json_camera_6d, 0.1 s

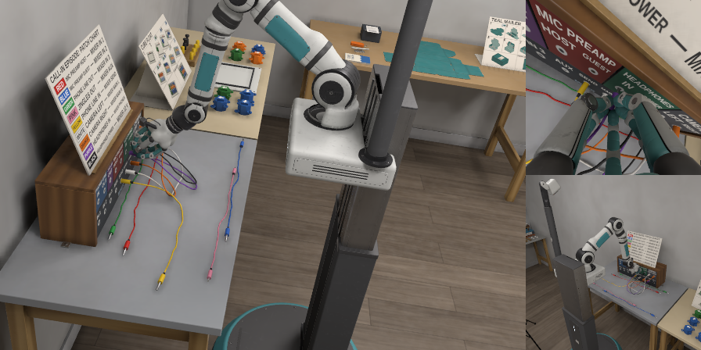R -403 -82 1886, -79 48 39, 27 -30 91, 10, tips 0 -12 147, 12 -4 147, 6 9 147, -9 13 149, -15 -5 149. Camera 1169, 13 -83 -55
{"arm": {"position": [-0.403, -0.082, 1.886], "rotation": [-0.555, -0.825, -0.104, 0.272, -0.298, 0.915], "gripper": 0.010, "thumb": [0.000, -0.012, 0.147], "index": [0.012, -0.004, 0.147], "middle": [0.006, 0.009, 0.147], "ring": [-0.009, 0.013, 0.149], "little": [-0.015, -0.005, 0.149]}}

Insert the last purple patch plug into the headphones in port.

{"arm": {"position": [-0.416, -0.085, 1.886], "rotation": [-0.531, -0.839, -0.118, 0.264, -0.296, 0.918], "gripper": 0.000, "thumb": [0.000, -0.011, 0.147], "index": [0.011, -0.004, 0.147], "middle": [0.007, 0.009, 0.147], "ring": [-0.002, 0.002, 0.143], "little": [-0.002, -0.001, 0.143]}}
